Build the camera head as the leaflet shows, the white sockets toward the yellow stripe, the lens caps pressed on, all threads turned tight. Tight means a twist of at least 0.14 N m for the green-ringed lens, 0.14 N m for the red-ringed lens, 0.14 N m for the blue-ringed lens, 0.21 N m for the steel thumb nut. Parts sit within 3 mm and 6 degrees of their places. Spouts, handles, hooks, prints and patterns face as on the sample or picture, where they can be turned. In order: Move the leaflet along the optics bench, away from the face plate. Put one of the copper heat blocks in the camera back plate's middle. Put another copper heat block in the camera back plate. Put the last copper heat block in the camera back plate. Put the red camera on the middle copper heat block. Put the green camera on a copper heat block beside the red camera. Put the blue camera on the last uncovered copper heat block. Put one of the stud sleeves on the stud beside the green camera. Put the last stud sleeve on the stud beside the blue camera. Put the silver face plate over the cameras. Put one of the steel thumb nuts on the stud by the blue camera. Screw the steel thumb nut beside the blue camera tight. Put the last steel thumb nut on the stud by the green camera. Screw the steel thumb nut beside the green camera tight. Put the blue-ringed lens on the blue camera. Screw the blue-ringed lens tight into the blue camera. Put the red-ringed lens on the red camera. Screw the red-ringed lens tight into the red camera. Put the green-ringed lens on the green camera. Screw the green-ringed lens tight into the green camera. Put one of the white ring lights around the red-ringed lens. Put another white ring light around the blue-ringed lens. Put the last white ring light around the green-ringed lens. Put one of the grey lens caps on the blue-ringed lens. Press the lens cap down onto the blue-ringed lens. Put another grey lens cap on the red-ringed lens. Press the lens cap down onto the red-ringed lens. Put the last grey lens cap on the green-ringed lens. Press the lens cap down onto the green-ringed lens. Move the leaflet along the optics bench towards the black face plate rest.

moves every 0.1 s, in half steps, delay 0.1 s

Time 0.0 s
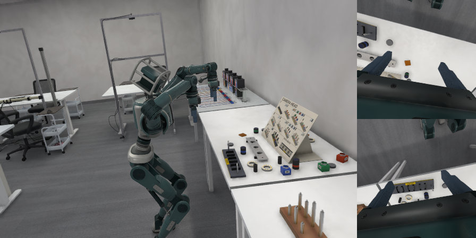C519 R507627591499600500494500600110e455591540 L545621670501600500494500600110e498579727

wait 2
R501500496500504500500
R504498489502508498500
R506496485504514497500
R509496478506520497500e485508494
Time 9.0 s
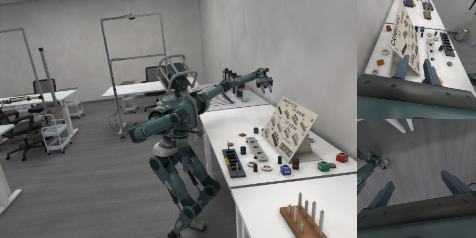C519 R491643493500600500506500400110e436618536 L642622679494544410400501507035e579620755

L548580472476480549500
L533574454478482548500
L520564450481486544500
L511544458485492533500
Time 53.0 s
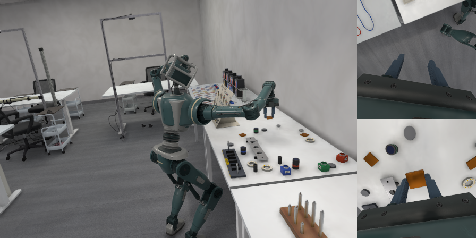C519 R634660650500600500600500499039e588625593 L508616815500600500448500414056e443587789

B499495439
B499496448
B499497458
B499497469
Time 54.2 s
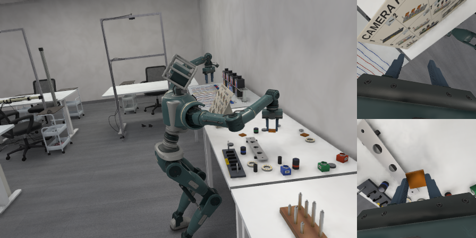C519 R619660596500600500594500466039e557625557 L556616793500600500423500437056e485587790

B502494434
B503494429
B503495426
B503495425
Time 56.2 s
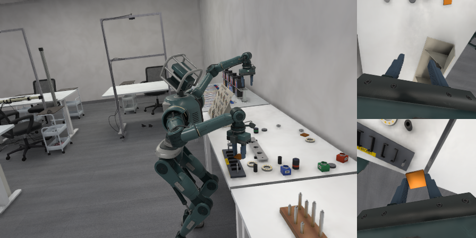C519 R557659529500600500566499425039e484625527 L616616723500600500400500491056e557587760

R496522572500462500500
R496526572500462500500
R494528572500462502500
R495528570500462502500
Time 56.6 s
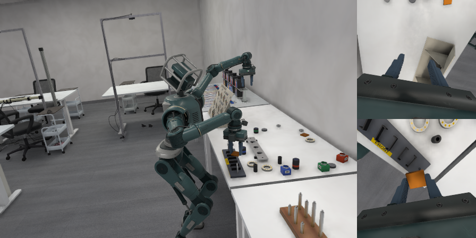C519 R556664545500600499585499447039e484626527 L616616723500600500400500491056e557587760

R495530568502464500500
R495532568502464500500
R495534566500464500500
R496536560500464500500e521500503
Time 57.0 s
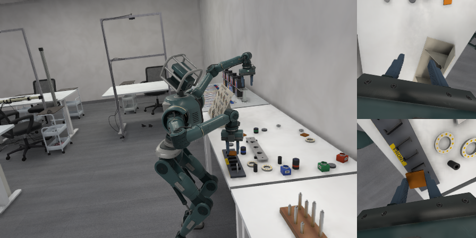C519 R554672562500600500597500477039e489628527 L616616723500600500400500491056e557587760

R497532543500472500500
R499524529500482500500
R498516514500488500500
R501510506500492500500
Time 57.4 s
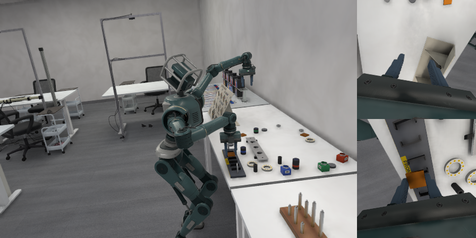C519 R553678571500600500600500496039e491628528 L616616723500600500400500491056e557587760

R500506502
hold
hold
R500498500
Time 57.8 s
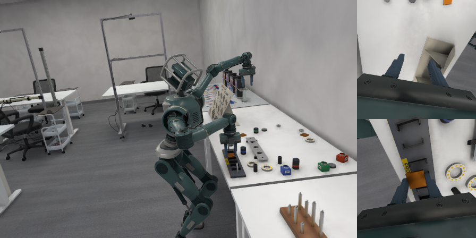C519 R553679571500600500600500498039e492628528 L616616723500600500400500491056e557587760

R502500502
R507510507
R512524510500498500500
R512526510
R509522507
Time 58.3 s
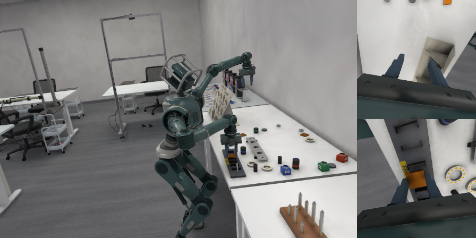C519 R555683573500600500600500499039e495630528 L616616723500600500400500491056e557587760

R505514503
R500510502
R500504500
hold
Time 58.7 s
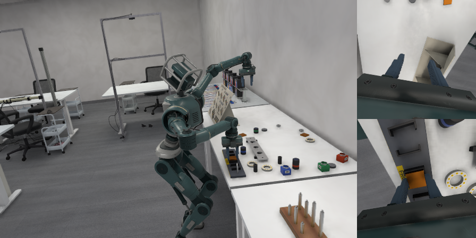C519 R556686574500600500600500499039e495630528 L616616723500600500400500491056e557587760

hold
hold
R500508500
R500518500
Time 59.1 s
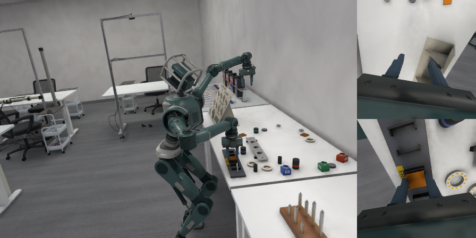C519 R556687574500600500600500499039e495631528 L616616723500600500400500491056e557587760

R498516500
R500510500
R500504500500498500500
hold
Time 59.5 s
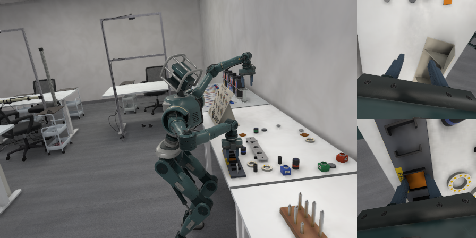C519 R556689574500600500600500500039e495631528 L616616723500600500400500491056e557587760

hold
R500502500500500500511
hold
hold
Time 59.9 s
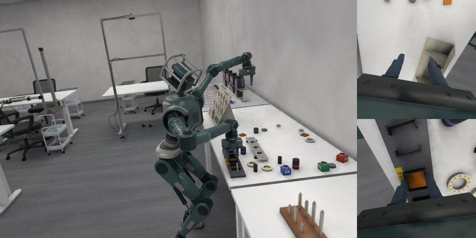C519 R556689574500600500600500500044e495631528 L616616723500600500400500491056e557587760

hold
R500484500
R500456502
R508434521500496500505
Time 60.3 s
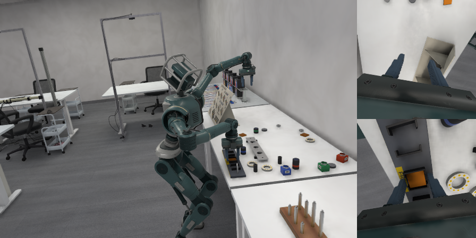C519 R556686574500600500600500500050e495631528 L616616723500600500400500491056e557587760

R518430550500490500500e549466514
R529440574500488502500e575468524
R533454588500488502500e587472534
R534470596500486500500
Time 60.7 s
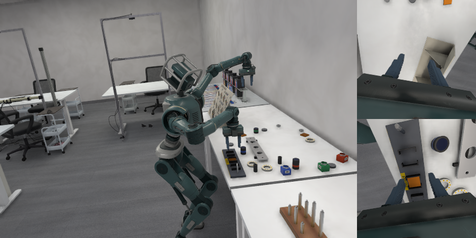C519 R562672589499600500600500508055e510624533 L616616723500600500400500491056e557587760

R537480599500488500500
R537488601500488500500
R537494601500488500500
R537498599502488498500
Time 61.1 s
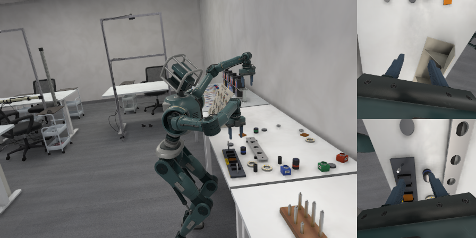C519 R569669608499600499599501517055e526621543 L616616723500600500400500491056e557587760

R537502599502488498500
R537504599500486500500
R537508601500486500500
R537512599502488500500e551496589
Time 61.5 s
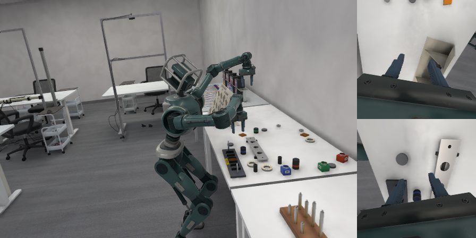C519 R578669633499600500596501527055e546620565 L616616723500600500400500491056e557587760

R537516597502488498500
R539520597500488498500
R539528597500488500500
R535534589502488498500
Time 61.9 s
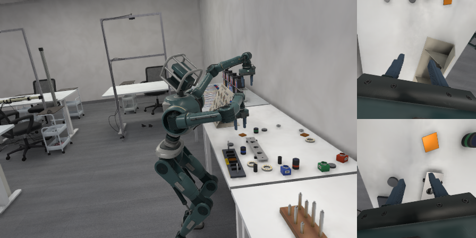C519 R586674655499600500593501536055e555621587 L616616723500600500400500491056e557587760

R530540580502488498500
R524540559500492498500
R516536534500494498500
R508526513
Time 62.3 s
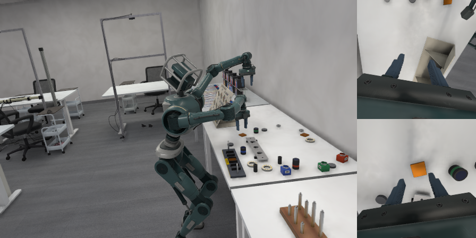C519 R590682669500600499591501543055e557626601 L616616723500600500400500491056e557587760

R505516503502498500500
R500510502
R500504500
hold
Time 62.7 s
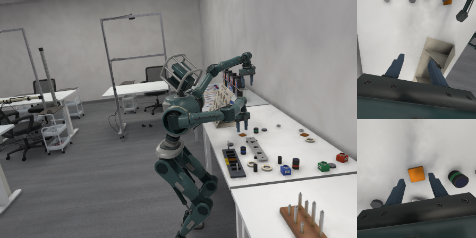C519 R591685670500600500590500543055e557627602 L616616723500600500400500491056e557587760

hold
hold
R500518498
R502536498500502500500
R502536498
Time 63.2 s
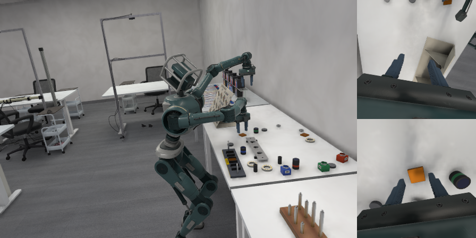C519 R591689669500600500590500543055e557629601 L616616723500600500400500491056e557587760

R500526500
R500516500
R500510500
hold
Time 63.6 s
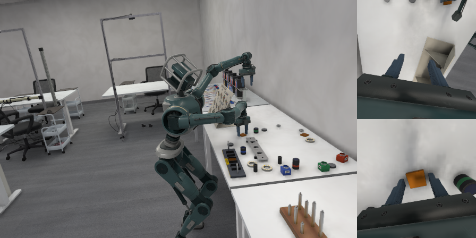C519 R591693669500600500591500543055e557631601 L616616723500600500400500491056e557587760

hold
R500500500500500500460
R500500500500500500460
R500500500500500500460
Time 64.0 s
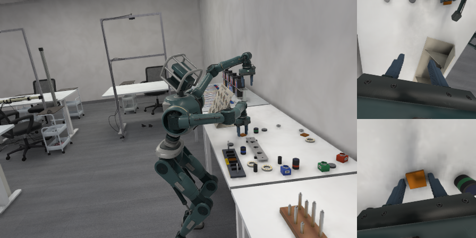C519 R591693669500600500590500543044e557631601 L616616723500600500400500491056e557587760

R500500500500500500460
R500500500500500500490
R500500500500500500490
R500500500500500500490
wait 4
R500470500
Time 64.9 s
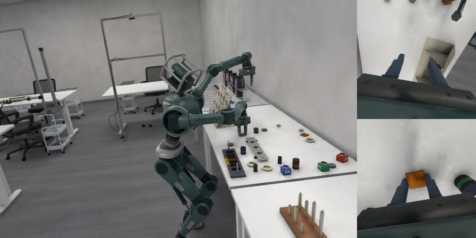C519 R591693669500600500590500543039e557631601 L616616723500600500400500491056e557587760

R500438500
R498412500
R498400502
R500402502
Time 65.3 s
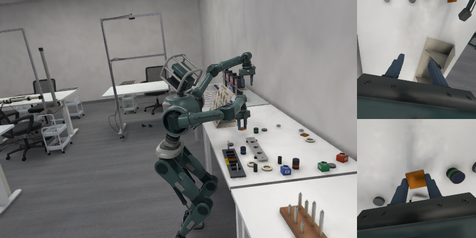C519 R591675669500600500591500543039e557622601 L616616723500600500400500491056e557587760

R498414502
R498436500
R500460500
R500478500
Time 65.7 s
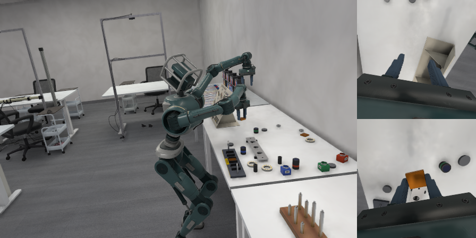C519 R591661669500600500591500542039e556615603 L616616723500600500400500491056e557587760

R500488500
R500494500
hold
hold
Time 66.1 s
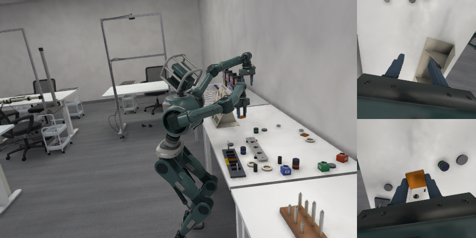C519 R591659669500600500591500543039e555614603 L616616723500600500400500491056e557587760

B500500499
B500497491
B500491475
B500486459
B500482446
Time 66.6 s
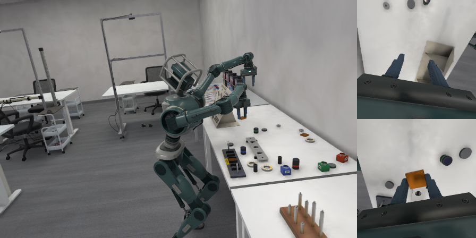C519 R590659659500600500593500536039e550614595 L619616710500600500400500498056e562587751

B501479438
B501478436
B500479440
B500483449
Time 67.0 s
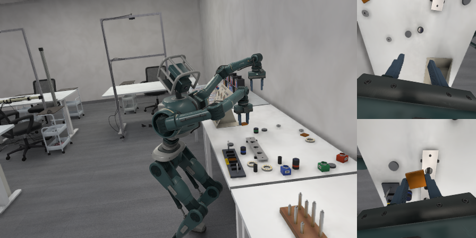C519 R586659633500600500598500520039e538614579 L623616678500600500401500515056e572587732

B500487462
B500493478
B501498490
B503498486
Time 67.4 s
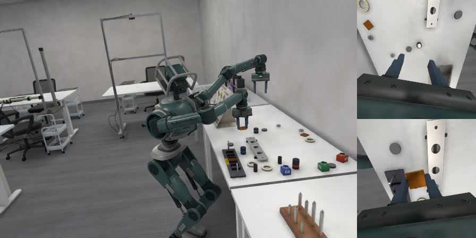C519 R580659618500600500600500509039e525614567 L622615659500600500403500525056e579587714

B507494470
B510490453
B513488442
B514487436
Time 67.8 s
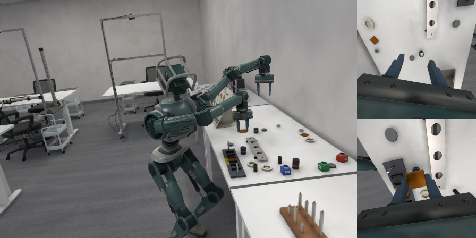C519 R578659603500600500600500499039e519614561 L624616640500600500406500535056e585587703

B513487437
B512488443
B510490453
B507493468
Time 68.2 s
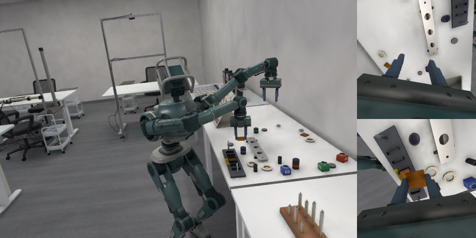C519 R568659575500600500598500479039e499614544 L620616602500600500415500553056e595587668

B503497485
R500498502
hold
hold
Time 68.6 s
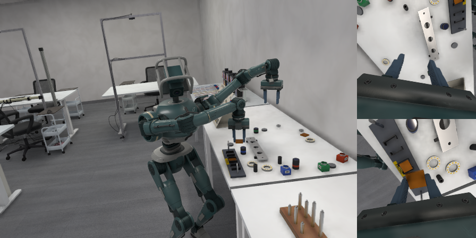C519 R566659572500600500597500476039e497614542 L619616597500600500417500556056e596587663

hold
R490506522500494500500
R480516548500488500500
R472538565500482500500
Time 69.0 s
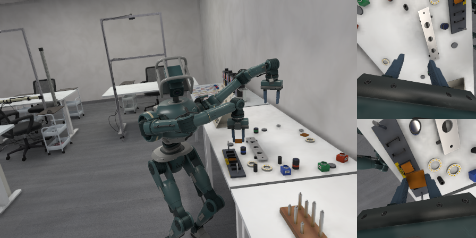C519 R565660575500600500598500480039e497614542 L619616597500600500417500556056e596587664

R470560572500480500500
R471570568500482500500
R475566557500482500500
R484552537500486500500
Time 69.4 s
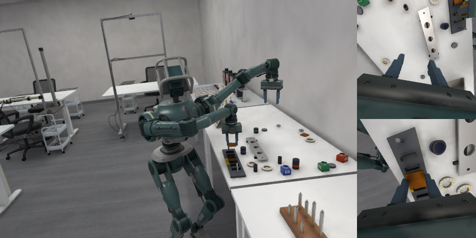C519 R558673590500600500600500494039e498619542 L619616597500600500417500556056e596587664

R491536522502492502500
R495522509502496502500
R498510502500498500500
R500504500
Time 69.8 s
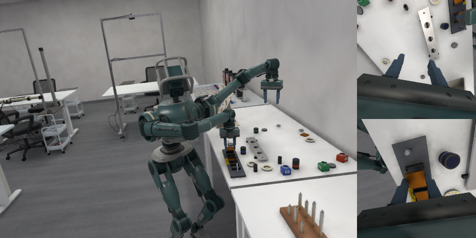C519 R556681594500600501600500500039e500624543 L619616597500600500417500556056e596587664

hold
hold
hold
R498512502
R498522502
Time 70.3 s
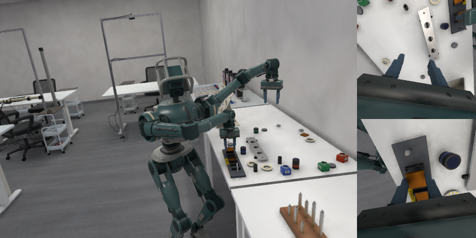C519 R556681594500600500600500500039e500625543 L619616597500600500417500556056e596587664

R500522500
R500516500
R500512500
R500506500
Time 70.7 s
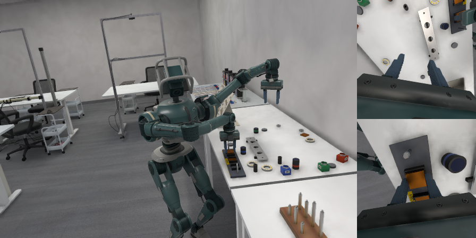C519 R556685595500600501600500500039e500626543 L619616597500600500417500556056e596587664

R500502500
hold
hold
R500508500
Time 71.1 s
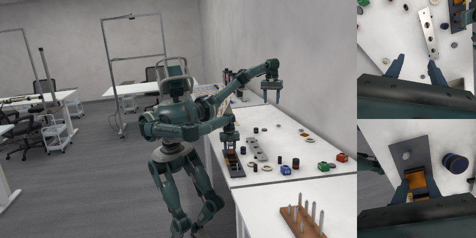C519 R556686595500600500600500500039e500627543 L619616597500600500417500556056e596587664

R500516500
R500516500
R500510500
hold
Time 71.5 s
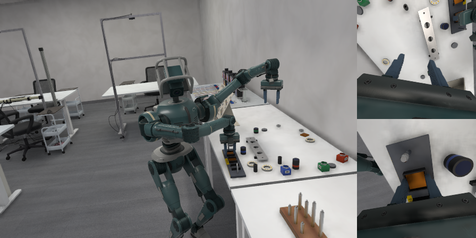C519 R556689595500600501600500500039e500628543 L619616597500600500417500556056e596587664

hold
R500500500
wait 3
R500500500500500500511 L518508513502484498500
R500496500 L537516526503464493500
R500472500500504500500 L551532536503450491500e514526522
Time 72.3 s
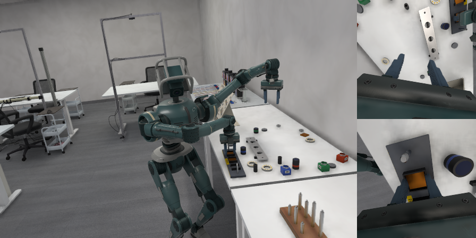C519 R556689595500600501600500500045e500628543 L622617599501600501412501548056e597588665

R495442497500508500506 L558544543502440489500e517534528
R481422485500516500500 L562552544502436489500e519540527
R464414469500526500500 L562552544502436488500e518542523
R450422454500530500500 L560554543500436486500
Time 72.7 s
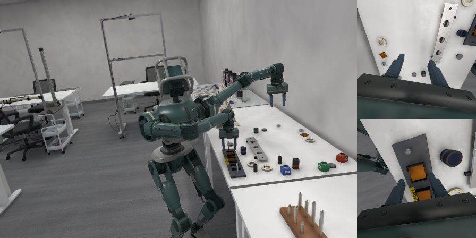C519 R553676592500600501600500490056e496620539 L635627609507600504400507504056e601597671

R438436444500530500500 L560556543500436486500e512542524
R429448439502528502500 L560556543498438486500
R426456433502528502500 L560556541497438484500
R424464432500530502500 L558554541495436485500e509538517
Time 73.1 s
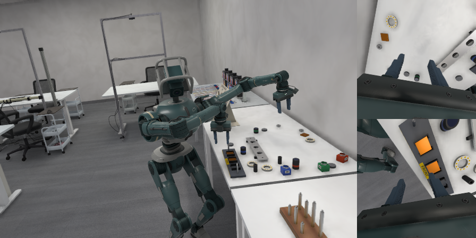C519 R541663581501600501596500471056e485615530 L647638617514599508409516462056e603603675

R421470430498530502500 L558554541495436483500e509544517
R421474430500530502500 L560558543493438483500e509542515
R421478428500530500500 L560558543493438481500
R421480428500528500500 L558556541491438481500
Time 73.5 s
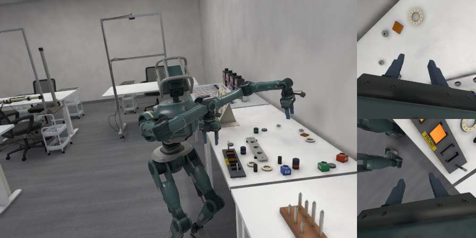C519 R524656566500600501586500450056e464612520 L660650626521597512440522423056e605612678

R421484428500528502500 L558556541488440480500e504532510
R421486426500530502500 L558558541488440480500
R419488426500530502500 L558558541488440480500
R419490428500530502500 L555556539486440478500
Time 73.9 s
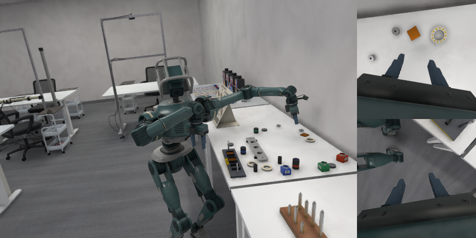C519 R507652549501600501573500431056e441614515 L673663635528595516485521403056e605619680

R421492428500528502500 L553558538486440478500
R421494428500528500500 L551556536486446480500
R421494426500530500500e407512524 L543550529486454480500
R419496426500530502500 L530538519489466486500
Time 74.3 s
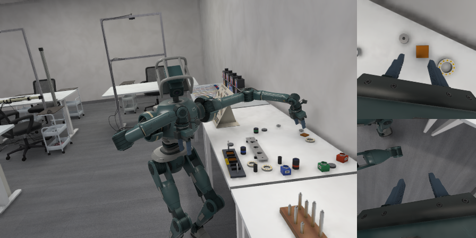C519 R487650531501600501553500415056e413618518 L687677645535591521536507407056e607623677

R419498428498530500500 L516524511494478491500
R419502428498528500500 L507514505497488494500
R421504428500528502500 L502508502497494496500
R426506431500528502500
